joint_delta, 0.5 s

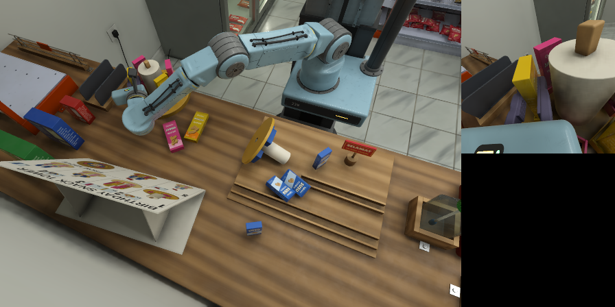R joints 36 67 -12 54 -107 112 -96, 427 -566 948, -79 -61 -9, -61 79 0, 16. Torso joints 457. Base. Camera 887 39 1604, -42 -25 -87, -40 92 -7

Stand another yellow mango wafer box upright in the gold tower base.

R500501501503500499506484 B500500500
